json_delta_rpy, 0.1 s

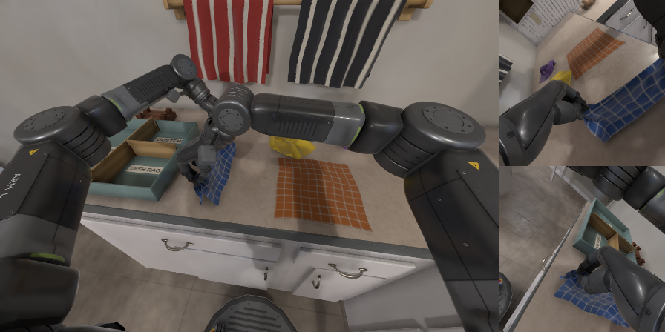R 363 184 100, 0 0 -100, 6 100 0, 0, tips 14 47 121, 21 57 125, 4 54 124, -10 43 56, -22 42 51. L 565 173 100, 0 0 -100, 3 100 0, 0, tips 15 -69 111, 21 -45 121, 5 -39 117, -10 -43 56, -22 -42 51. Base. Head 8 42. Camera 93 14 430, 71 10 -69, 14 -99 0

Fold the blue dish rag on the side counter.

{"right": {"position": {"x": 0.9, "y": -1.2, "z": 9.3}, "rotation": {"roll": 0.1, "pitch": 0.0, "yaw": 0.6}}, "left": {"position": {"x": 0.7, "y": 0.4, "z": 9.2}, "rotation": {"roll": 0.0, "pitch": 0.0, "yaw": 0.1}}}
